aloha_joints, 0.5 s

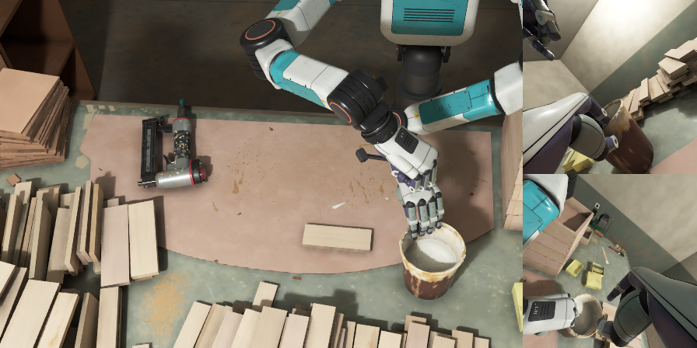R joints 93 26 -68 74 100 -74 -25, 613 -18 300, 0 4 -100, 32 95 4, 16, tips 15 23 122, 15 72 123, 7 36 87, -9 31 78, -18 32 70. L joints 98 8 -120 100 29 -95 126, 593 -5 112, 47 17 -87, -82 -30 -50, 3, tips 15 -39 122, 21 -61 123, 4 -53 123, -12 -56 120, -28 -67 107. Torso joints 382. Camera 1421 -68 1323, -61 -18 -78, -17 98 -10
[1.707, 0.146, -2.099, 1.741, 0.507, -1.655, 2.194, 0.03, 0.015, -0.039, 0.122, 0.021, -0.061, 0.123, 0.004, -0.053, 0.123, -0.012, -0.056, 0.120, -0.028, -0.067, 0.107, 1.619, 0.460, -1.187, 1.283, 1.740, -1.299, -0.437, 0.17, 0.015, 0.023, 0.122, 0.015, 0.072, 0.123, 0.007, 0.036, 0.087, -0.009, 0.031, 0.078, -0.018, 0.032, 0.070, 0.382]

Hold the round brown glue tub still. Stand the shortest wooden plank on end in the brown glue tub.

[1.706, 0.143, -2.101, 1.741, 0.505, -1.659, 2.195, 0.00, 0.016, -0.050, 0.118, 0.021, -0.056, 0.121, 0.004, -0.048, 0.120, -0.013, -0.054, 0.119, -0.028, -0.066, 0.107, 1.519, 0.707, -1.253, 1.584, 1.572, -1.105, -0.036, 0.48, 0.015, 0.003, 0.122, 0.015, 0.092, 0.122, 0.007, 0.036, 0.087, -0.009, 0.031, 0.078, -0.018, 0.032, 0.071, 0.382]
